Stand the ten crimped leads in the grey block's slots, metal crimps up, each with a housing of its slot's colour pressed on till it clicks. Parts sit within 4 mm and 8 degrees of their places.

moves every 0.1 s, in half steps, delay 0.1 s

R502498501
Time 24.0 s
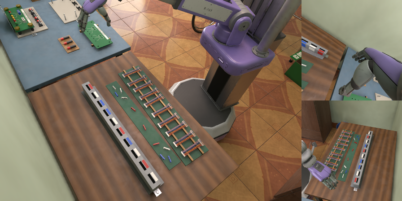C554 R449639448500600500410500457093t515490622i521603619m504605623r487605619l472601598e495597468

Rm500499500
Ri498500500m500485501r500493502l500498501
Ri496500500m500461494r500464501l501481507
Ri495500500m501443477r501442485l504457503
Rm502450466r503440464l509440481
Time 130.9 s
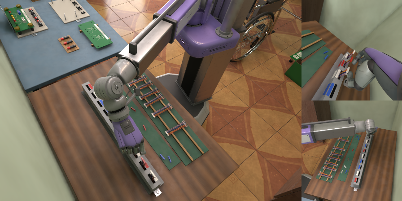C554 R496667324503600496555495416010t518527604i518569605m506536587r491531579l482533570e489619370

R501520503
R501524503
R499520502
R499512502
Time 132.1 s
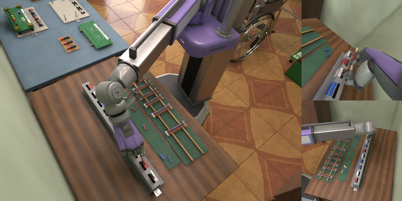C554 R497673325503600496555495416005t518530604i518566604m506536586r491531578l482533570e489623370

Rt500502499m500498496r500499496
Rt500503499i500497499m500498496r500499496l501499496
R499496502m500498496r500499496
Rm500499496r500499496l501500496
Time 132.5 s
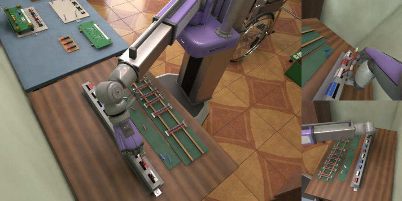C554 R497673325503600496555495416004t518531604i518565604m506533581r492530573l483531565e489623370

Rm500500497r500499496
Rm500500497r500500496
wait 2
R501494503501504496500t500506498i501494498r500500498
R499490502503508492500t501509496i502491496m500500498r500500497l501500499
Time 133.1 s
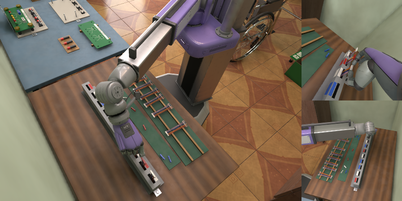C554 R496672324503600496555495416003t518531604i518565604m506533576r492529569l483531561e489623370

R499482502m500500497r500500496l501500498
R499480504t501510496m500500496r500500496l501500498
R501484504i501491496m500500496r500500496l500500498
hold
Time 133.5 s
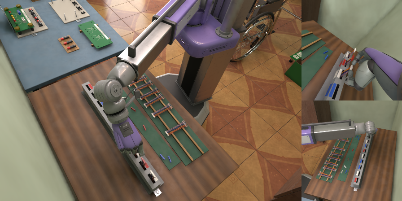C554 R496670325506600497551495414003t518531604i519565605m506533573r492529566l483531559e488622370

hold
hold
R499506502
R501514503
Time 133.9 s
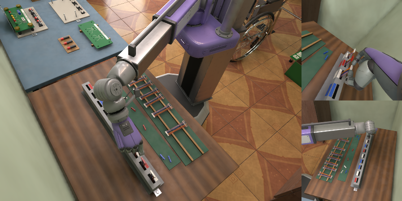C554 R496669325506600497552495414003t518531604i518565605m507533571r492529564l483531557e488621370

R501516503
R501512503t500507497i501493497
Rt500502499i500497499
Rt500499500i500501500r500500501
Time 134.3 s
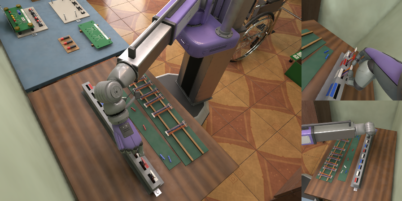C554 R497672325506600497552495414003t518531604i518565605m507533571r492529564l483531557e488623370

Rr500500501
Rt500499500i500502500r500500499
Rt500498500r500500499
Rt500498500i500502500
Rt500498500i500501500m500500504r500500503l500500502
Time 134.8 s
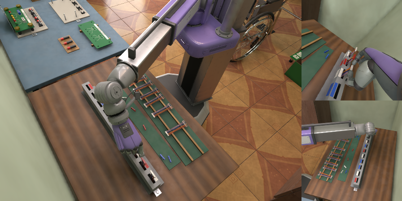C554 R496673325506600497552495414005t518529604i518567605m507533571r492529565l483531557e488624370

Rm500501510r499501507l500500507
Rm500502511r499501505l500500505
Rm500503510l500501508
Rm500502506r500501503l500501505
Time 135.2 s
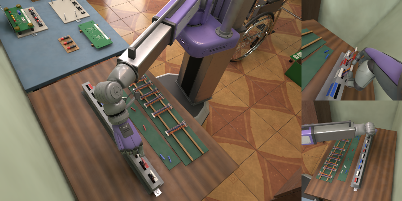C554 R496673325506600497552495414008t518528604i518568605m507534579r492530571l482531562e488624370

Rr500501503
Rm500501502r500501503
R499494502r500501503l500501502
R499484502l500501502
R508478507501500498500t500503500i500497500m500500501r500500502l500500504
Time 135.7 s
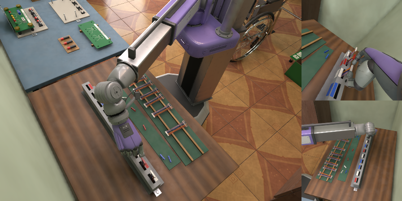C554 R496672325506600497552495414009t518528604i518568605m507536586r492531576l482532567e488624370

R521478518504500495500t500502499i500498499m500500499r500499500l500500502
R537488529507500492500t500501500i500499500m500500501r500500501l500500502
R550496540508498488500t500500499i500499500
R564508549511498487500i500498500m500499499r500499498l501500499
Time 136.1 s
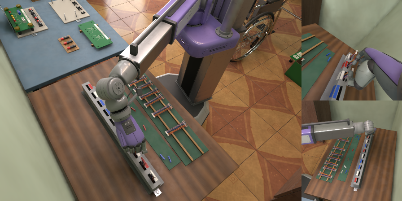C554 R500669327509600499551495414006t518530604i518566605m507536586r492531578l482532570e490621372

R575518559511498485500t500499500i500499500m499500500r499500500l500500501
R580528563511498485500t500501500i500498499m500500499r500499498l501500499
R580534565511498487500i500501500m500501501r500500501l500500501
R578538562513498487500t500501500i500501500
